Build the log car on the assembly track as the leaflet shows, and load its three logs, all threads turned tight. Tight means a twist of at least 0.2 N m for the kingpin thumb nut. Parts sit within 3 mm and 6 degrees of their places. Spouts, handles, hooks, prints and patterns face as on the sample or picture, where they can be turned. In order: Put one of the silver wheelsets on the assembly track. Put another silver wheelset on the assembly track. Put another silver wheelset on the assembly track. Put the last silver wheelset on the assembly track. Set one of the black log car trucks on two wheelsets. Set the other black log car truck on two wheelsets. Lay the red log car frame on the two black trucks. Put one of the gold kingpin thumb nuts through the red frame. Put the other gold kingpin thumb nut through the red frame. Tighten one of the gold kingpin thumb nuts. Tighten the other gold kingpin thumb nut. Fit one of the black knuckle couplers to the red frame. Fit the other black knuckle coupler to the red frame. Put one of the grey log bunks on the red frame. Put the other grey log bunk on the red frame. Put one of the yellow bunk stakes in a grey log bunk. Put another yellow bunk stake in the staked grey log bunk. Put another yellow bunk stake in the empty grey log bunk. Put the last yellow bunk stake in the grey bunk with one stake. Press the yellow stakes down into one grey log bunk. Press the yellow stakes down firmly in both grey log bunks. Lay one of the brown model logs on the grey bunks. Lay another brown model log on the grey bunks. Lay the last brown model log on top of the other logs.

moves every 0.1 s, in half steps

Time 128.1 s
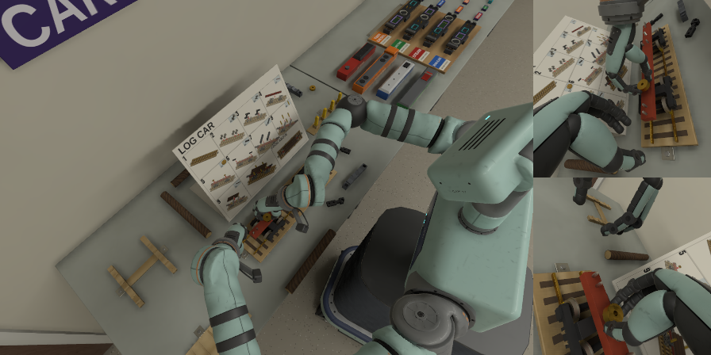C560 R492693330497600501402497518016t512525604i521555605m505553605e553652391 L474682306500600500490500400033t513484605i520438606m505438605e501645217

Rt500499500i500499500m500499500
Ri500501500m500501500
Rt500499500i500502500m500502500
Rt500499500i500503500m500503500
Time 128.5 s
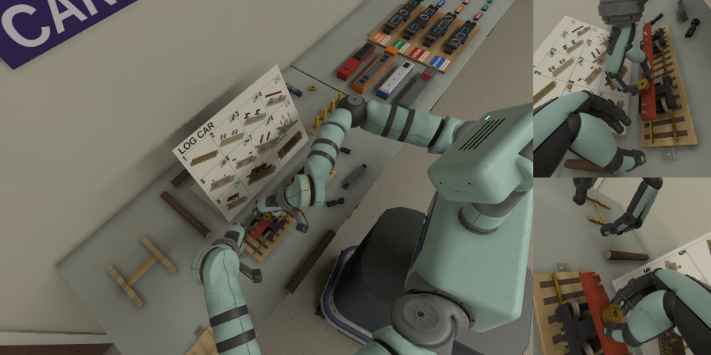C560 R492693330497600501402497518020t512523604i521556605m505554605e553652391 L474682306500600500490500400033t513484605i520438606m505438605e501645217

Rt500498500i500503500m500503500
Rt500495500i500504500m500506500
hold
Ri499502500
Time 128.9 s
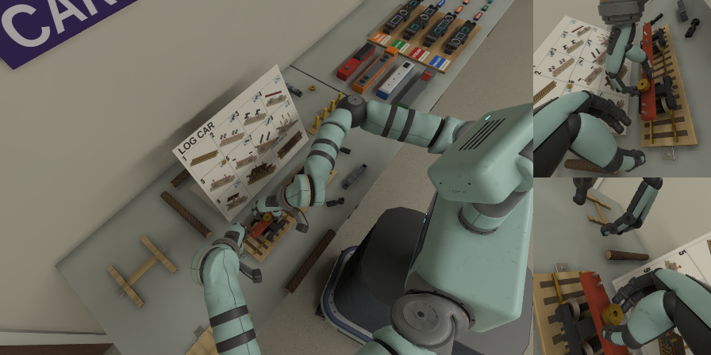C560 R492693330497600501402497518028t512519604i521560605m505560605e553652391 L474682306500600500490500400033t513484605i520438606m505438605e501645217

hold
R504488501
R504470501t501499500
R508466509t501497500i500502500m500503500
